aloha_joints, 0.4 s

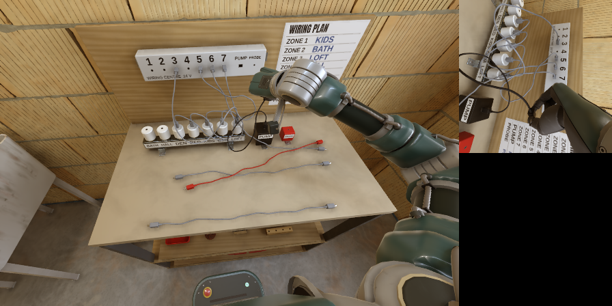R joints 65 59 -55 120 41 -68 -9, 597 -209 250, 58 -46 -68, 64 77 2, 2, tips 15 35 124, 17 58 126, 6 45 63, -10 43 56, -22 41 51. Torso joints 749. Base. Head -9 52. Camera 127 -16 583, 61 -9 -79, -15 -99 0
[1.129, 1.024, -0.963, 2.090, 0.708, -1.194, -0.149, 0.02, 0.015, 0.035, 0.124, 0.017, 0.058, 0.126, 0.006, 0.045, 0.063, -0.010, 0.043, 0.056, -0.022, 0.041, 0.051, 0.749, 0.000, 0.000, 0.000, -0.152, 0.910]

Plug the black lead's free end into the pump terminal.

[1.224, 0.999, -0.935, 1.936, 1.077, -1.014, -0.562, 0.00, 0.017, 0.051, 0.119, 0.019, 0.042, 0.120, 0.006, 0.045, 0.063, -0.010, 0.043, 0.056, -0.021, 0.041, 0.052, 0.749, 0.000, 0.000, 0.000, -0.153, 0.909]
